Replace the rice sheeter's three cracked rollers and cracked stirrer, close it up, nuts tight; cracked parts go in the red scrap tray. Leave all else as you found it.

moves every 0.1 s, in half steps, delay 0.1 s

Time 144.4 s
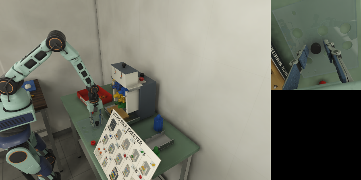C529 R430702499500600500415500447046e395553480

R507456502502502496500
R515446507506508491491
R527442510510512483500
R532450513512512476500
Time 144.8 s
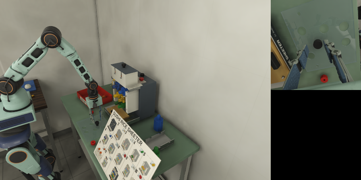C529 R432693500506600503414507450042e389545478

R538456514514512472500
R538464514516512471500
R537468513516510468500
R536472511516506468500
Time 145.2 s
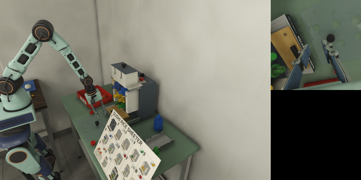C529 R439684503524596511413527459037e383540478

R533476511517504470500
R530478507517504470500
R526480505519504469500
R525482507519504469500
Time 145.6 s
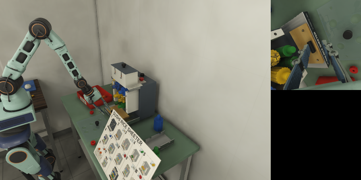C529 R447678505549584523422554468037e381538479

R525484504519504469500e523518491
R522482503520504470500
R521484502523504471500
R520482503524502472500
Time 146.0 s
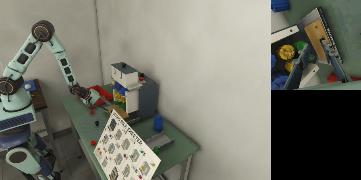C529 R452674506567567532436574480037e387543476

R518484504524502472500
R518484504527502473500
R516486505529500471500
R517484503530500473500
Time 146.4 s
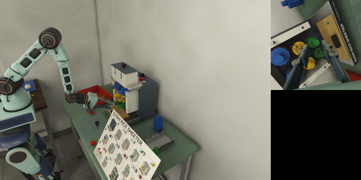C529 R455671507579545542452588497037e397554472

R515486504529498476500
R515486504529498476500
R514488505532496476500
R516490508529496479500
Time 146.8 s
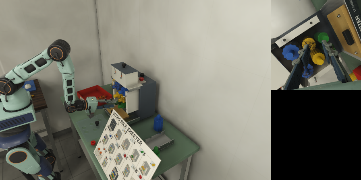C529 R458668508584523549467593514037e404565467

R521490512524496482500e525562477
R527492517518498487500
R535496521511498492500
R534498522
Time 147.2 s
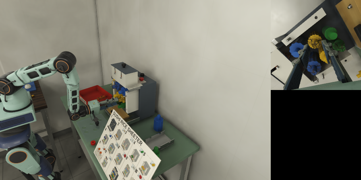C529 R464666511584501554479593531037e410579463

R530500520
R521500515
R513500508
hold
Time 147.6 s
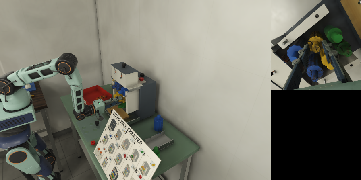C529 R469666514584500554480593532037e411579465

hold
R500500500500500500463
hold
hold
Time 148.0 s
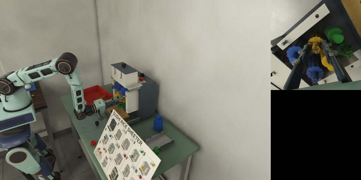C529 R470666515584500554480593532031e411579465

hold
hold
hold
hold
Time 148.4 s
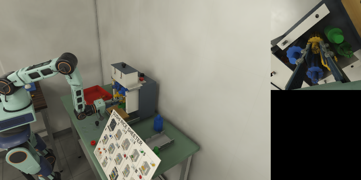C529 R470666515584500554480593532023e411579465

hold
R492500496
R482500489
R466500478
R453500470
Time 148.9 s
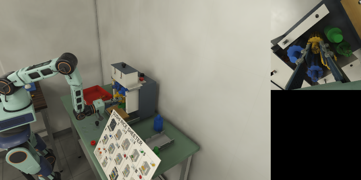C529 R467666513584500554480593532023e411579464

R443500463
R438500459
R438500459e500508473
R436500460e500512456
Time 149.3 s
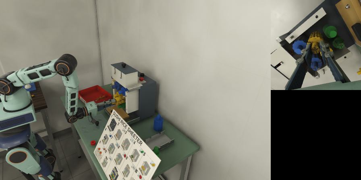C529 R455666505584500554479593532023e410580459

R439500468497496500500e494512435
R445500479494488499500e488506429
R451502494490480500500e488490459
R456504508487472502500
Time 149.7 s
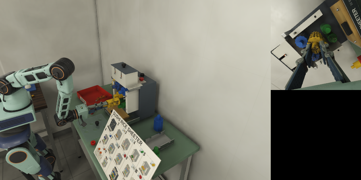C529 R442667499581503559477593527023e408580447

R463504517484468502500
R465504521481468501500
R469504523481468504500
R471502524481468504500
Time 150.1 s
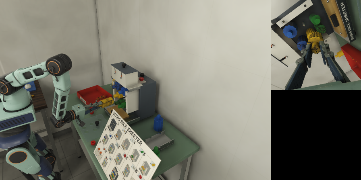C529 R434668502565513575471595509023e406571452

R471500524481468504500
R471500524482468506500
R473498527480468507500
R474496529480470507500
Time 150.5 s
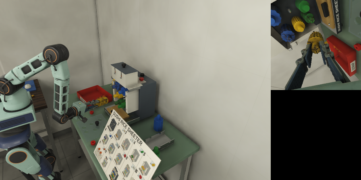C529 R428668507547526584467594490023e402563458

R475494531480470507500
R476492535479470508500
R478492541479472508500
R478490544478474507500
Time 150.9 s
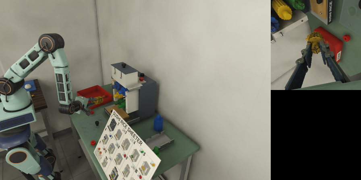C529 R423667514525542587466588467023e395552468

R478490548476474508500
R479488553474476509500
R478488561473478507500
R477488567472480506500
